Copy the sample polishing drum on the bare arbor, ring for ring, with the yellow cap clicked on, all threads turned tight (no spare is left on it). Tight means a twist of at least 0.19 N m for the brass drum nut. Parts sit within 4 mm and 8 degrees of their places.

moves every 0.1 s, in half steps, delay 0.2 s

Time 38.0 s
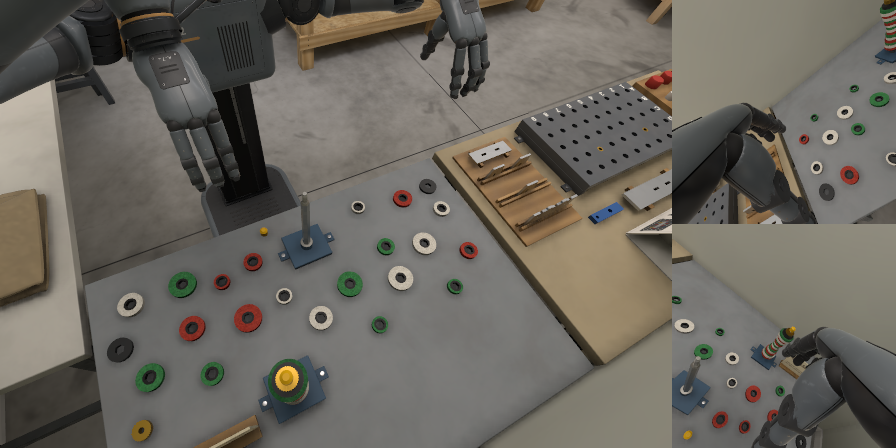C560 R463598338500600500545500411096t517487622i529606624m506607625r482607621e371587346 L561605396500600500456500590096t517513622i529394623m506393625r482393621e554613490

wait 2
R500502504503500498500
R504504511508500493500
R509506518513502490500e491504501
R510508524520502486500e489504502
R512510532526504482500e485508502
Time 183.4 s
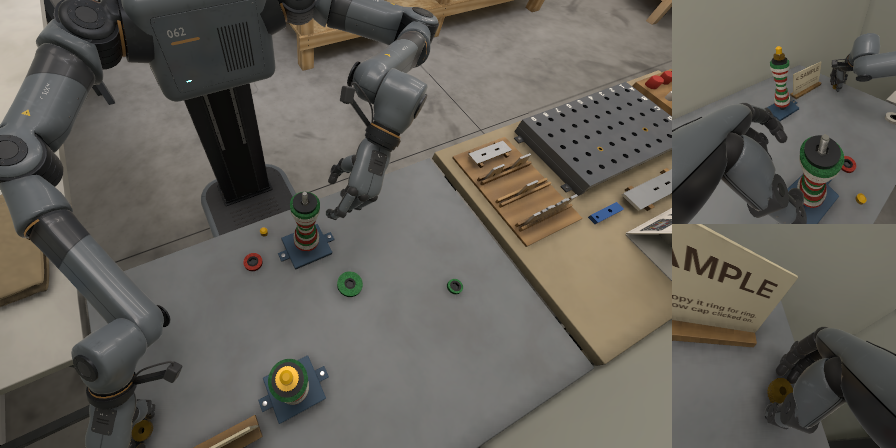C560 R424688246500600500479500402032t517522624i526571625m506571625r487540567e378619344 L512640346447585503493492599039t517491616i527416617m506457575r487460566e557619453

Rt501509497i500498498m500498498r500500497 L555524549
Rt501513497i500495499m500495498 L535530530502500503500
Rt501511497i500495499r500500497 L515522514
Rt501511498i499493499m500493498r500500497 L505506504
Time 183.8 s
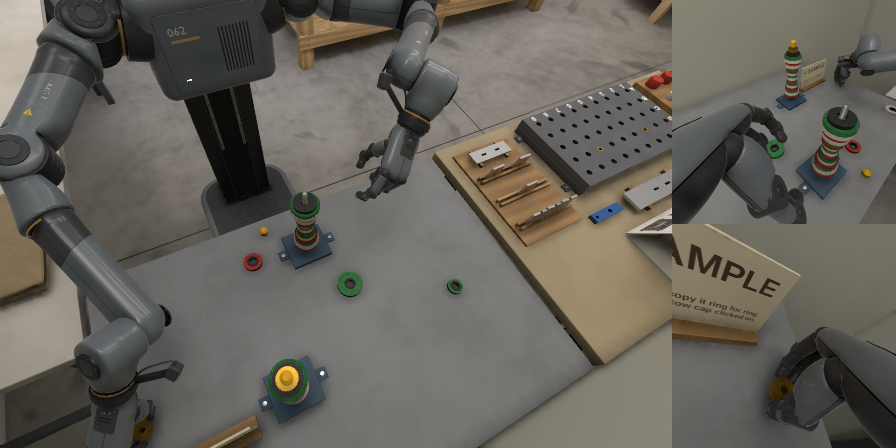C560 R425688246500600500479499402027t517526623i525568624m506570624r487540565e378620344 L525643357443582503494492600039t517492616i527416617m506457575r487460566e558615469

R498498501r500500497
R498496501r500500497
R500492500t501512497r500500497
R503484501
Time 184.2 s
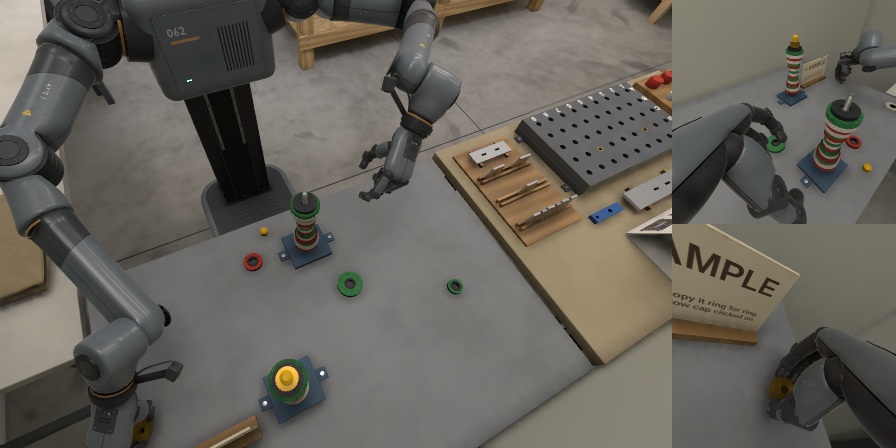C560 R424688246500600499479499402026t517526623i525567624m506569624r487540562e378619344 L527645358443582503494492599039t517492616i527416617m506457575r487460566e558615471

R506474506500496500500r500501497
R511466514500492500500
R525458534500484500500
R541454552500474500500r500501499e460466503
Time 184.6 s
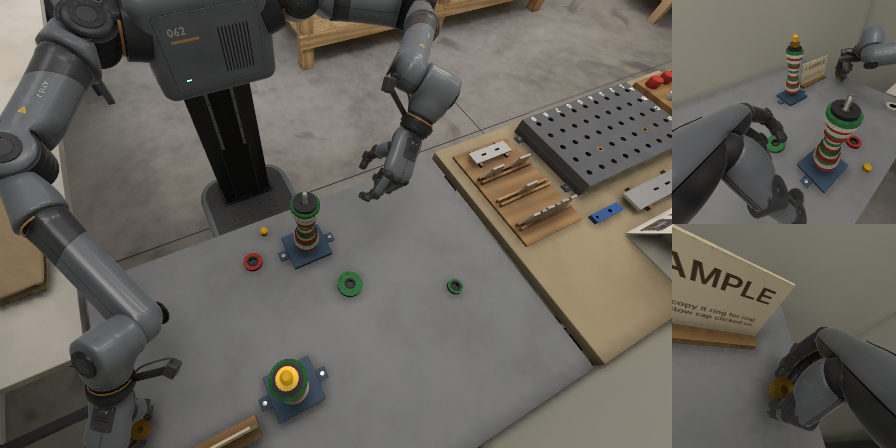C560 R425684247500600499481499402026t517526623i525567625m506569624r487541558e376618344 L527645358443582503494491599039t517492616i527416617m506457575r487460566e558615471

R554452566502466499500
R559452572502462499500
R561452573502462499500
R561452573503462501500
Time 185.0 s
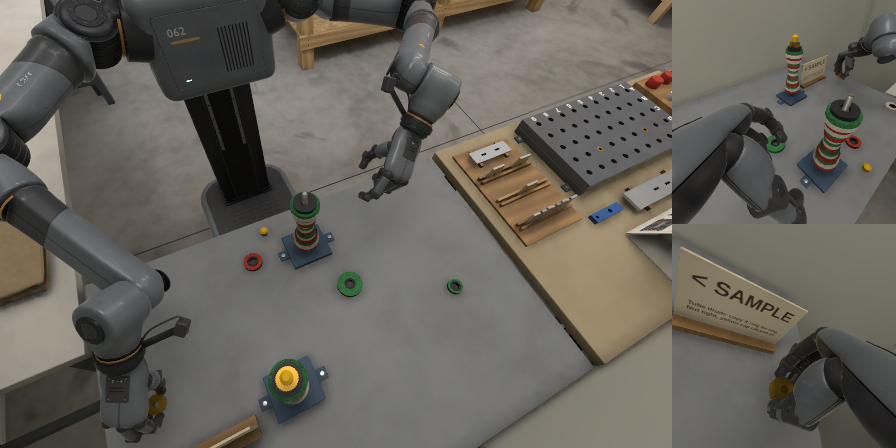C560 R435674258500600499502499400026t517526623i525567625m506569624r487542557e368612345 L526645358443582503494491599039t517492616i527416617m506457575r487460566e558615470

R561450573501462502500e484470508
R561450573500462500500e489472504
R562452575502462499500e489478504
R562452575502460499500e495474503
